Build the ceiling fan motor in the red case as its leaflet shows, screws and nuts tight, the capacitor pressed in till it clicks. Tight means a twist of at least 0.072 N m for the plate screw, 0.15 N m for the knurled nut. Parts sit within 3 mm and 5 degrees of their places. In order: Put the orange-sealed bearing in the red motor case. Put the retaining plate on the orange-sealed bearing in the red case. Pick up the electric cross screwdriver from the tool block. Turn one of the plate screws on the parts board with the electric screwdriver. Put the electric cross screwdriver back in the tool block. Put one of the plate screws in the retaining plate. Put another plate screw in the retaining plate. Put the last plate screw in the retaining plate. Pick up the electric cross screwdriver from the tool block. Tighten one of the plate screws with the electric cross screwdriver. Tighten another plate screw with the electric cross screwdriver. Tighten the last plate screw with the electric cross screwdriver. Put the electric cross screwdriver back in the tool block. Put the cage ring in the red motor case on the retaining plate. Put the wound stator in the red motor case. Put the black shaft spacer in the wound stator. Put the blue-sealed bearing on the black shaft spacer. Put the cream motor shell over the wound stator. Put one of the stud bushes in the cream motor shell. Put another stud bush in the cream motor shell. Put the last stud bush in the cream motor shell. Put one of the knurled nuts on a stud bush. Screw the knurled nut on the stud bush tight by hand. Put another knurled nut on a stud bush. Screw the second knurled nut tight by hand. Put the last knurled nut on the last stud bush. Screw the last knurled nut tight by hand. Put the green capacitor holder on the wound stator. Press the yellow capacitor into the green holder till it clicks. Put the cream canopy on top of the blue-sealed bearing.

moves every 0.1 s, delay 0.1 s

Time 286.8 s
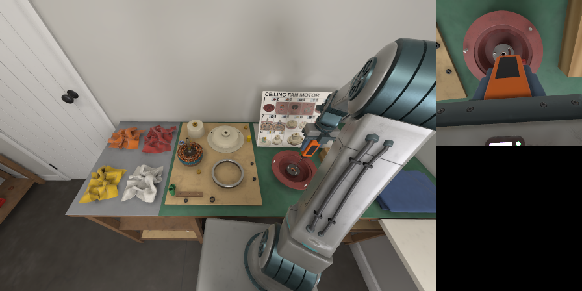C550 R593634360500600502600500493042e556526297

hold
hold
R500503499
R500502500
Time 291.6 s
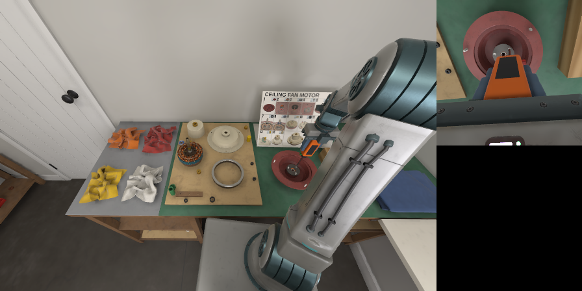C550 R593634360500600502600500494042e556526297

hold
hold
R500503499
hold
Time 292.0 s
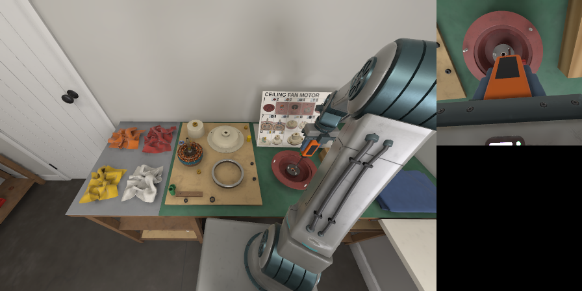C550 R593634360500600502600500494042e556526297

R500504500
hold
hold
hold
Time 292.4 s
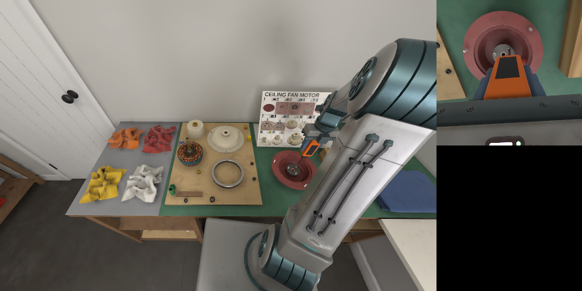C550 R593634360500600502600500494042e556526297

R501504499
hold
hold
R500503500
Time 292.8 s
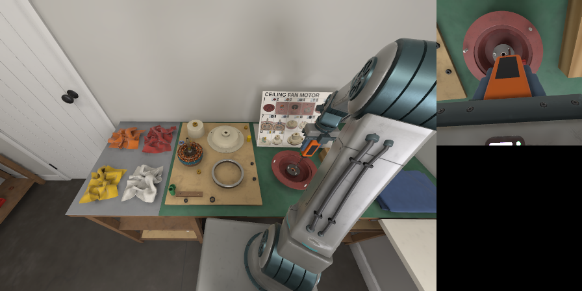C550 R593634360500600502600500494042e556526297

R500504500
hold
R500503499
hold
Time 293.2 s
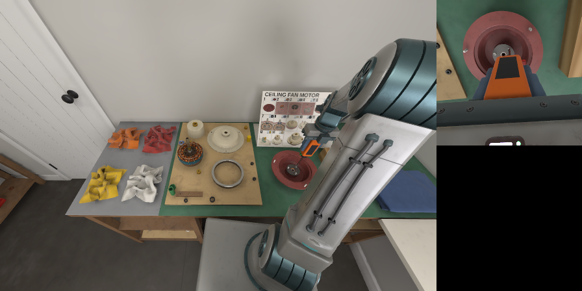C550 R593634360500600502600500493042e556526297

R500503500
hold
hold
R501502501
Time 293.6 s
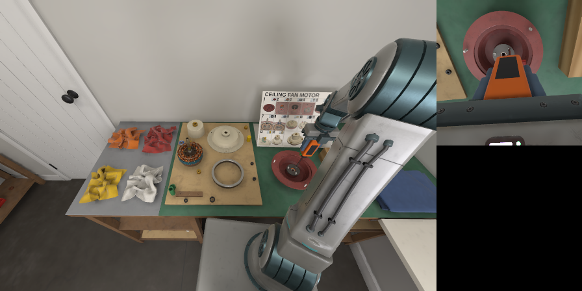C550 R593634360500600502600500493042e556526297

R501502503
hold
hold
hold
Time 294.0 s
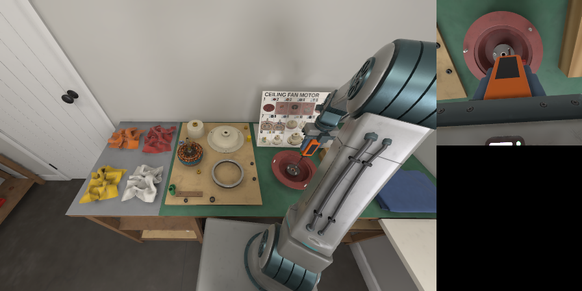C550 R594634360500600500600500493042e556527298

R500502501
hold
R501503500
hold
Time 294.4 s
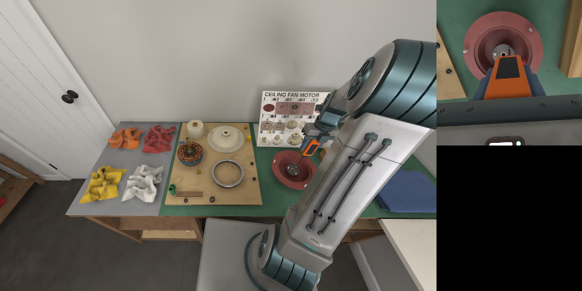C550 R593634360500600501600500493041e556527298

hold
R500502500
hold
R500503500
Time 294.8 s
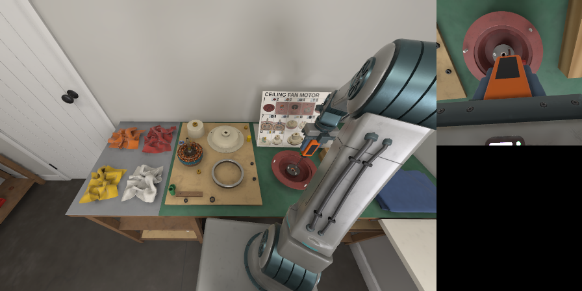C550 R593634360500600501600500494042e556526298

R501503500
hold
hold
R501503499
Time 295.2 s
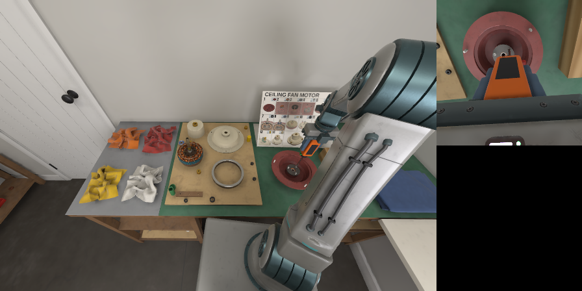C550 R594634360500600501600500494042e556526297

R501500501500500500500
hold
hold
hold
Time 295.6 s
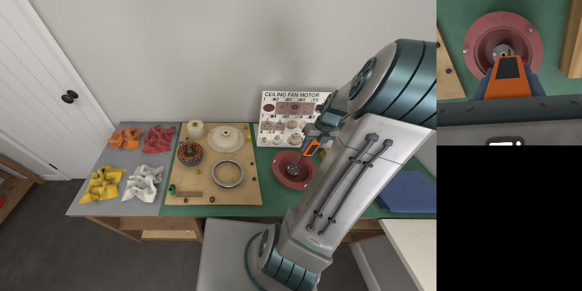C550 R594634360500600501600500494042e556526297

hold
R500499500
hold
R500498500
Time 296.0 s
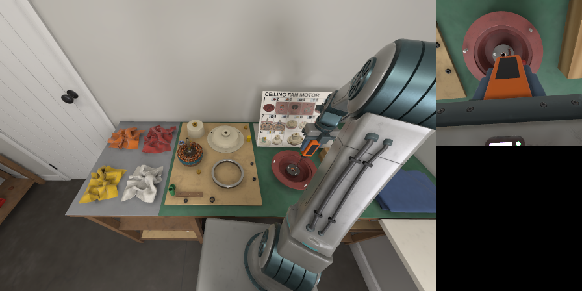C550 R593634360500600501600500494042e556526297

hold
hold
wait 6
R500502500
R500504500
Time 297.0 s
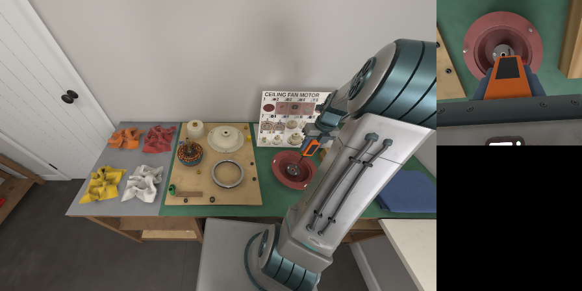C550 R594634360500600501600500494042e556526297

R500505500
hold
hold
hold
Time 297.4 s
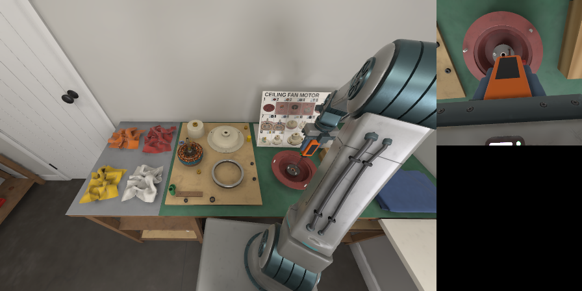C550 R594634360500600501600500496042e557527298

hold
R501504500
hold
hold
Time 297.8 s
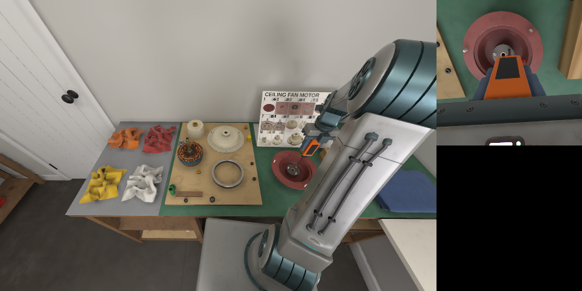C550 R594634360500600501600500496042e557527298

R500505500
hold
hold
hold
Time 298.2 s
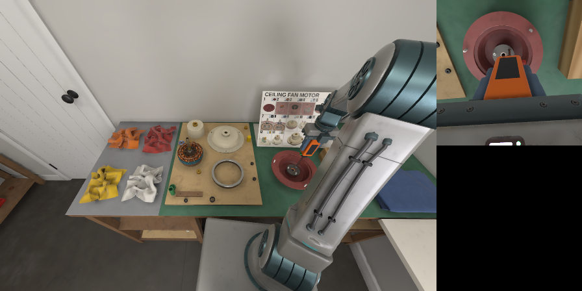C550 R594634360500600501600500495042e557527298

hold
hold
hold
hold
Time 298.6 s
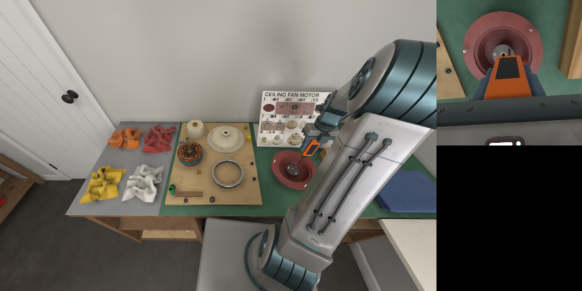C550 R594634360500600501600500495042e557527298

hold
hold
hold
hold
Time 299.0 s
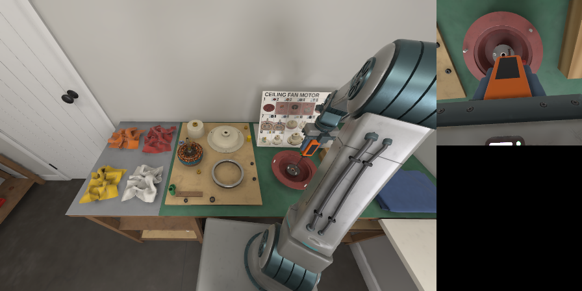C550 R594634360500600501600500495042e557527298

hold
hold
R501499500500499500500
hold
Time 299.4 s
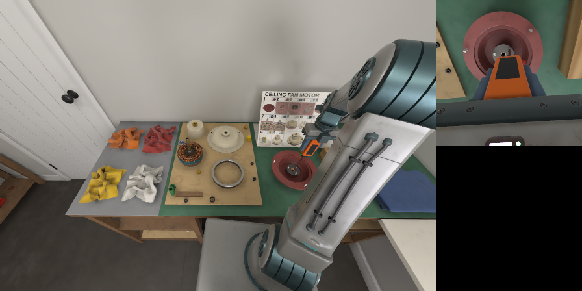C550 R594634360500600501600500495042e557527298

hold
hold
hold
R500498501
R500495501
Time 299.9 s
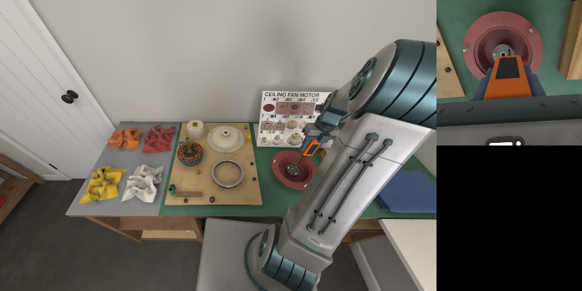C550 R594634360499600501600501496042e557527297

R500491500
R500487500
R496486499
R492488497500501500500
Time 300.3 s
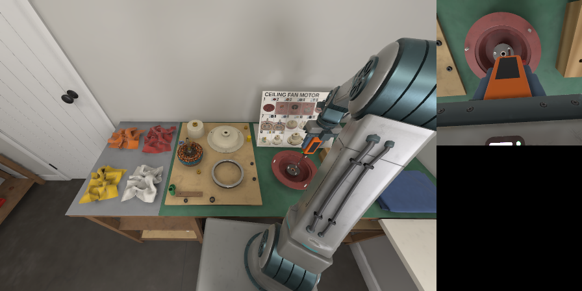C550 R594630360500600501600500496042e556526296

R488492496
R485497497
R484499498
R485499497
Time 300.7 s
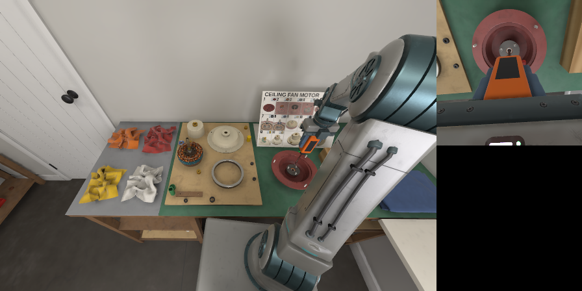C550 R588628359500600501600500495042e553524293

R487500497
R488502496501501499500
R493504497
R497503499500500500500
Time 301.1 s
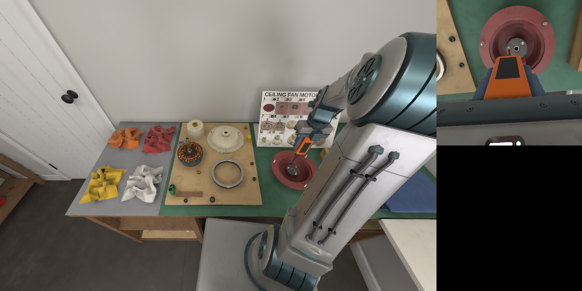C550 R583629358501600502600499494042e550523290

R500502500
hold
hold
R500499500
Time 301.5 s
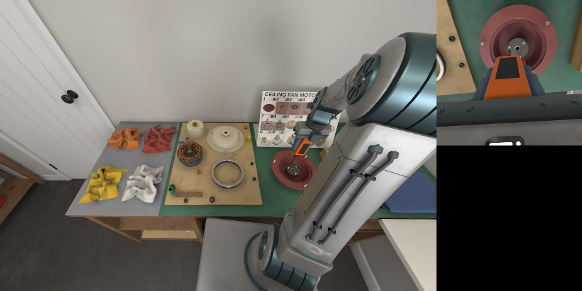C550 R583630358500600501600500495042e551523291

hold
R501501501
R501503501
R500504501
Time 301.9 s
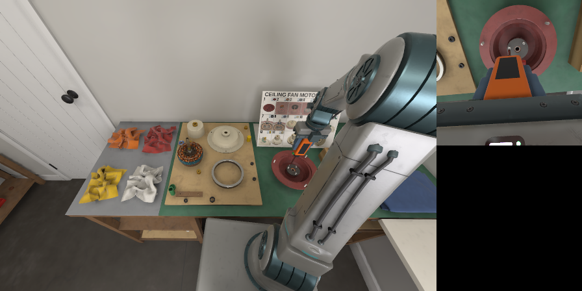C550 R583630358500600501600500495042e551523291

R500503500
R500502500
R501501500
R501501500
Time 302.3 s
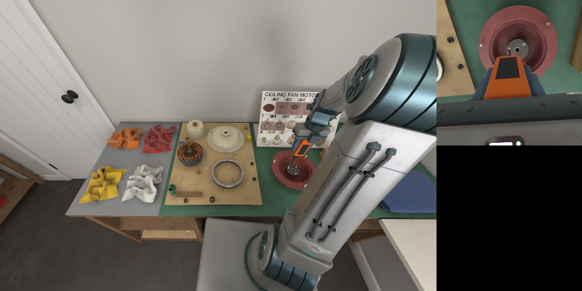C550 R583632358500600501600500495042e551524292

R500501500
R500501501
R500501501
R500500500
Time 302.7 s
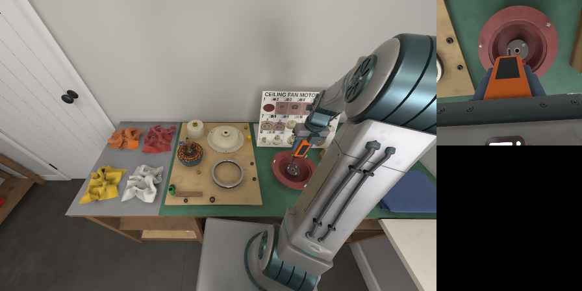C550 R583633359500600501600500495042e551524293

R500500500
R500500500
R500501500
hold
R500499500
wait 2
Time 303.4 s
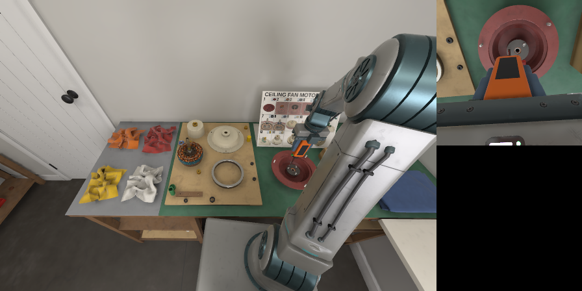C550 R583633358500600501600500495042e552524293

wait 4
R500501500
R500503500
R500505501
hold
hold
hold
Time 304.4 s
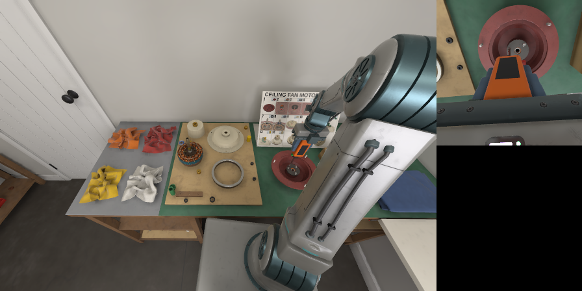C550 R583633359500600501600500495042e552524294

R500504500
hold
hold
hold
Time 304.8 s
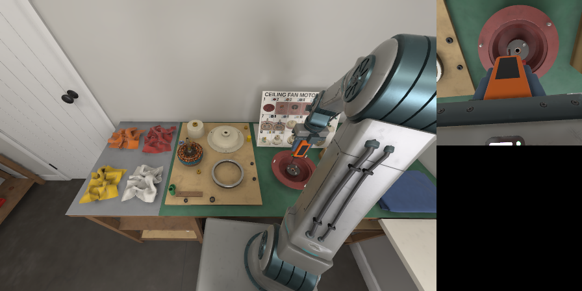C550 R583633359500600501600500495042e552524294

hold
hold
R500504500
hold
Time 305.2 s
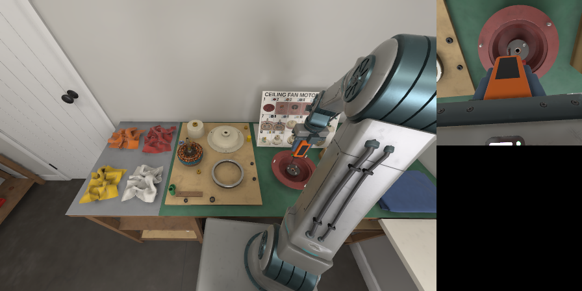C550 R583633359500600501600500495042e552524294

hold
hold
hold
R501504501
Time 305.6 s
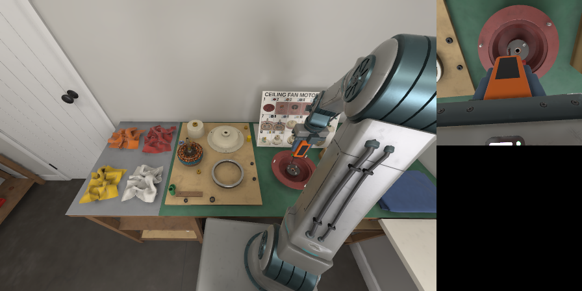C550 R583634359500600501600500495042e552524294

hold
R500504500
R500504500
hold
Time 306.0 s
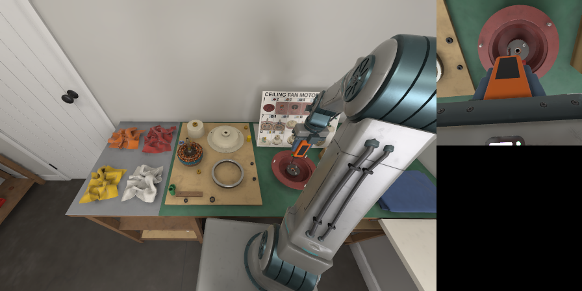C550 R583634359500600501600500495042e552524294

hold
hold
hold
R500504500
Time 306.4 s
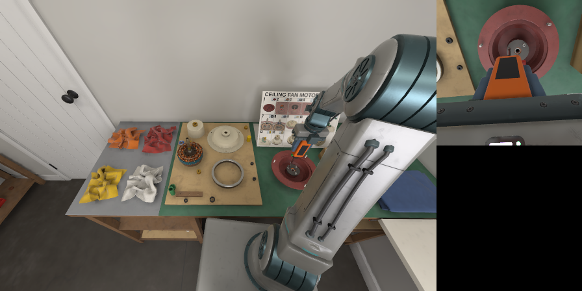C550 R583634359500600501600500495042e552524294

hold
hold
hold
hold
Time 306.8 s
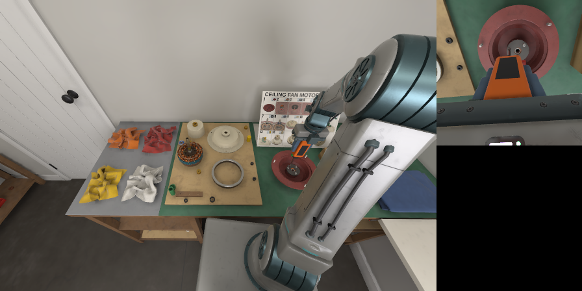C550 R583634359500600501600500495042e552524294

R500504501
hold
hold
R500504500
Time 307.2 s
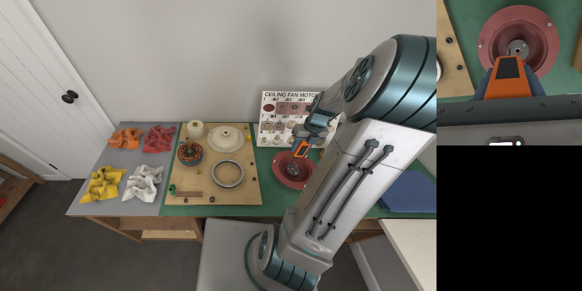C550 R583634359500600501600500495042e552524294

hold
hold
hold
hold
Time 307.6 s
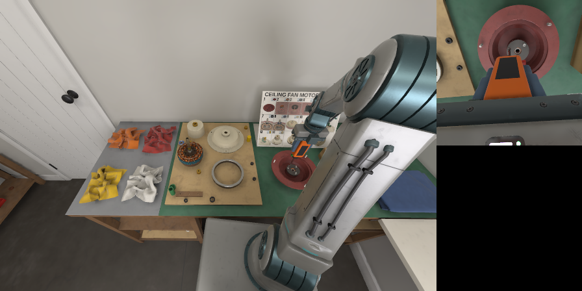C550 R583634359500600501600500495042e552524294

hold
hold
hold
hold
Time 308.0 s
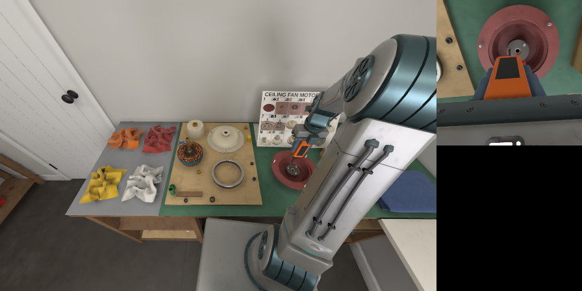C550 R583634359500600501600500495042e552524294

hold
hold
hold
hold
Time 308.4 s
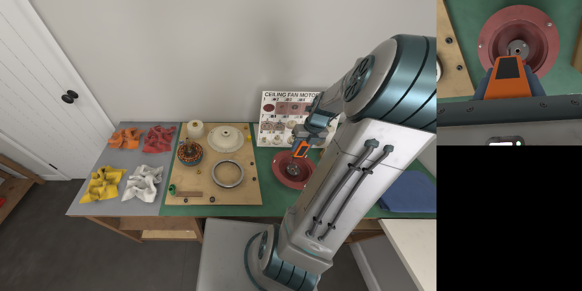C550 R583634359500600501600500495042e552524294

hold
hold
hold
hold
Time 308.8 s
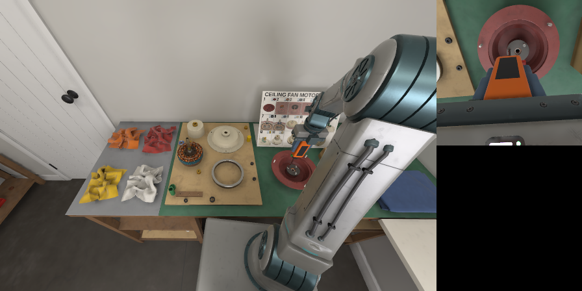C550 R583634359500600501600500495042e552524294

hold
hold
hold
hold
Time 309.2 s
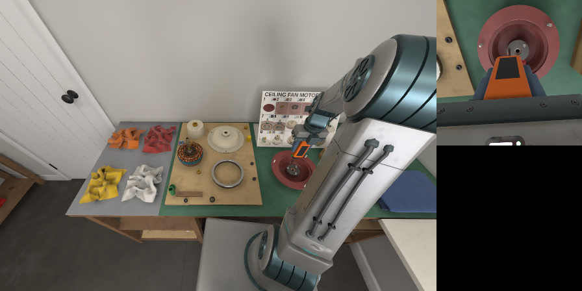C550 R583634359500600501600500496042e552524294

hold
hold
hold
hold
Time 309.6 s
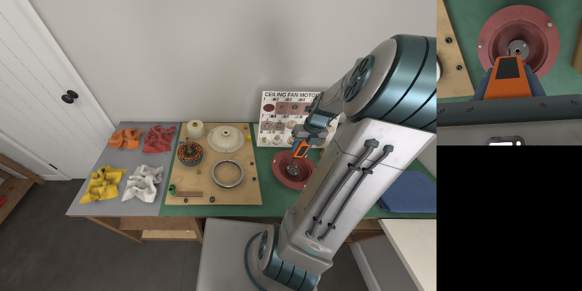C550 R583634359500600501600500496042e552524294

hold
hold
hold
hold
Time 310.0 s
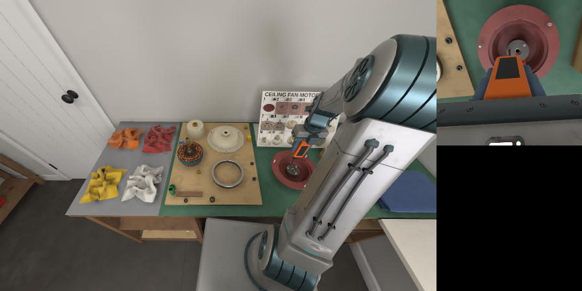C550 R583634358500600501600500495042e552524294

hold
hold
hold
hold
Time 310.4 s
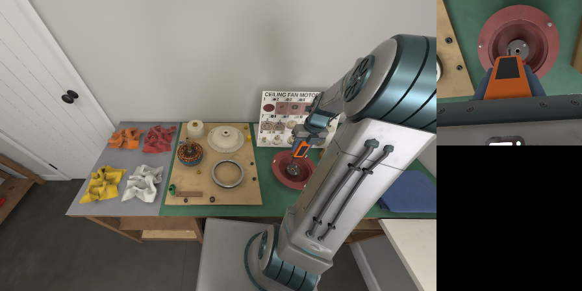C550 R583634359500600501600500495042e552524294

R500503500
hold
hold
hold
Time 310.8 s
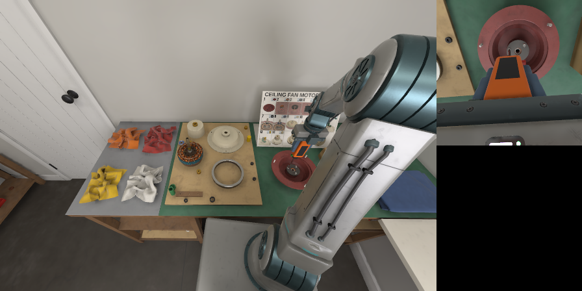C550 R583634359500600501600500495042e552524294

hold
hold
hold
hold
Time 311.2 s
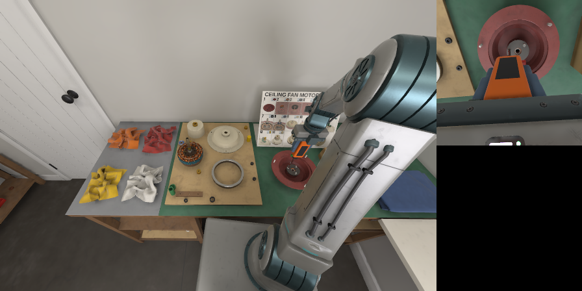C550 R583634359500600501600500495042e552524294

hold
hold
hold
hold
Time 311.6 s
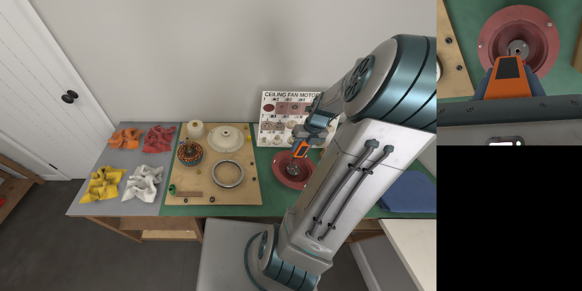C550 R583634358500600501600500495042e552524294

hold
hold
hold
hold
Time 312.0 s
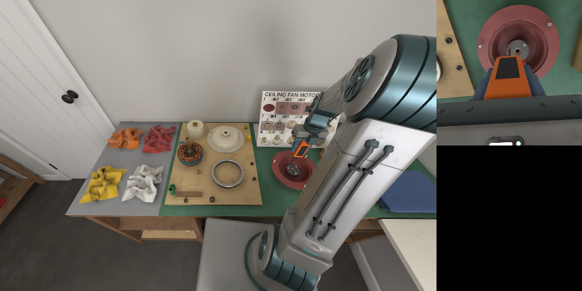C550 R583634358501600501600500495042e552524294

hold
hold
hold
hold
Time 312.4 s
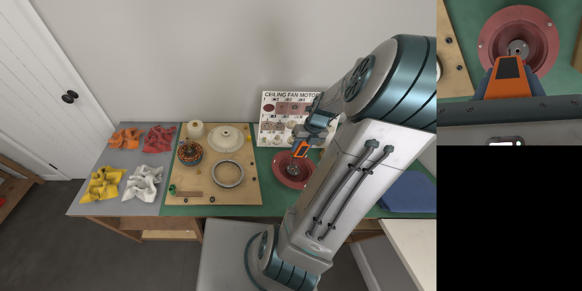C550 R583634359500600501600500495042e552524294

hold
hold
hold
hold
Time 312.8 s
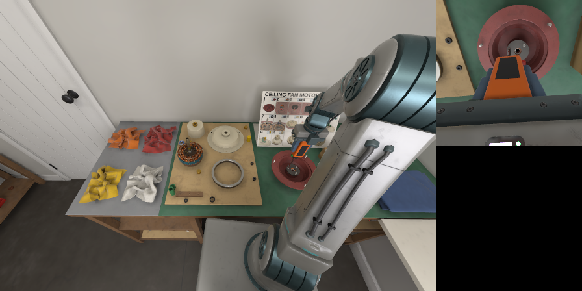C550 R583634358500600501600500495042e552524294

hold
hold
hold
hold
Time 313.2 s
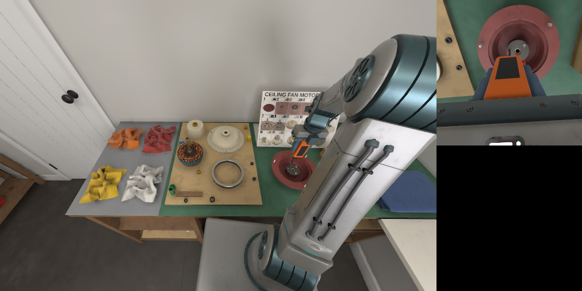C550 R583634358500600501600500496042e552524294

hold
hold
hold
hold
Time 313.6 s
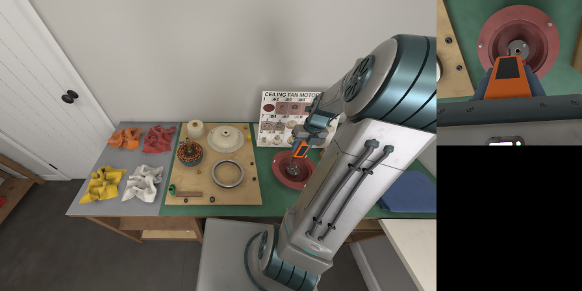C550 R583634358500600501600500495042e552524294

hold
hold
hold
hold
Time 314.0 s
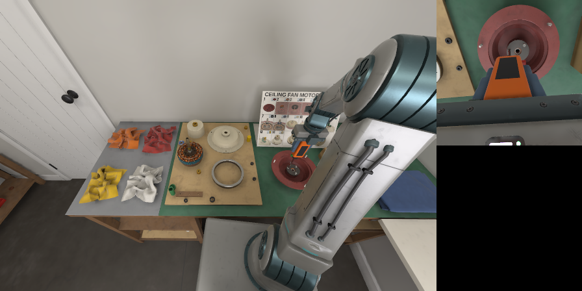C550 R583634358500600501600500495042e552524294

hold
hold
hold
hold
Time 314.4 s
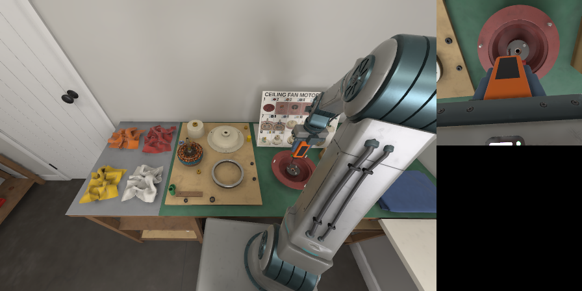C550 R583634358500600501600500495042e552524294

hold
hold
hold
hold
